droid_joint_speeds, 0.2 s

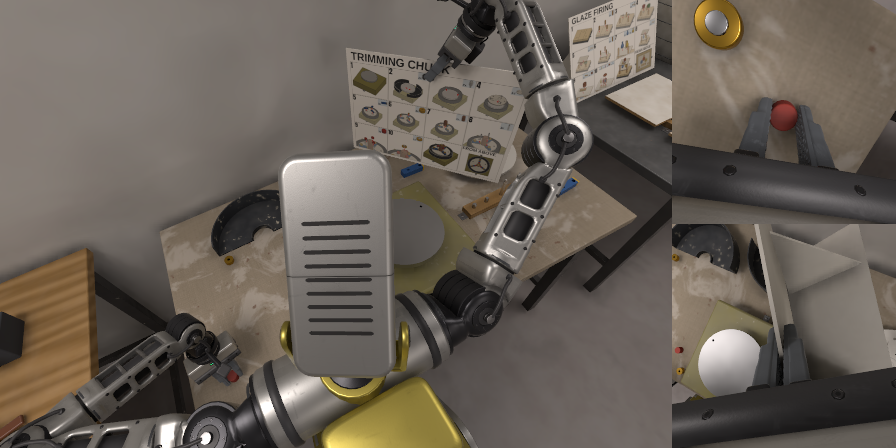R joints 147 54 -125 50 -50 97 -38, 488 -440 435, 41 35 -84, 60 -80 -4, 3. L joints 98 74 -121 135 -91 77 -110, 240 260 17, -25 -5 -97, -20 98 0, 25. Torso joints 275. Base. Camera -103 25 895, 57 -17 -80, -43 -89 -12

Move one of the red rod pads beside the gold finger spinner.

[0.00, 0.00, 0.00, 0.00, 0.00, 0.00, 0.00, 1.00, 0.00, -0.01, 0.00, 0.00, 0.00, 0.00, 0.01, 0.58, 0.000, 0.000, 0.000, 0.00]
